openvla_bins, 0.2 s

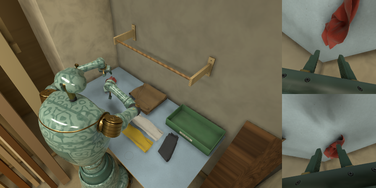R -267 -31 1518, -12 17 98, -97 21 -15, 39. L -320 -202 1642, 16 31 94, -99 0 17, 48. Base. Camera 1158, -2 -71 -70

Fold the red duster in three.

110 125 134 135 128 148 90 124 117 138 136 138 152 111 128 128 128
